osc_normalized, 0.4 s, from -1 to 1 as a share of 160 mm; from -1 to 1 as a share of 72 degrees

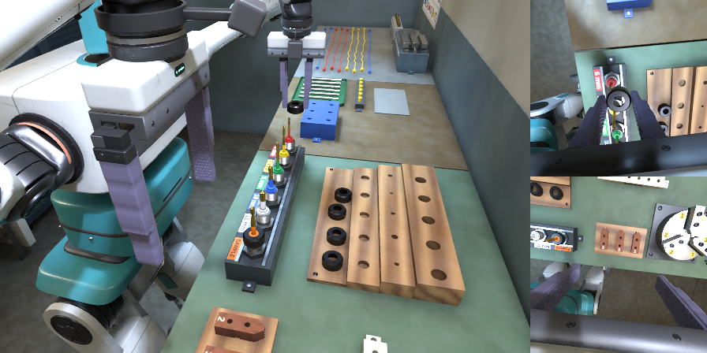R 307 -256 328, 0 0 -100, 0 -100 0, 128. L 327 327 202, 1 0 -100, 100 8 1, 41. Base. Camera 479 -535 581, -22 79 -57, 97 25 -2

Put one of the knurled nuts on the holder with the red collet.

[0.000, 0.000, 0.000, 0.000, 0.000, 0.000, -1.00, -0.081, 0.030, -0.005, 0.004, -0.001, 0.044, 0.51, 0.000, 0.000, 0.000]
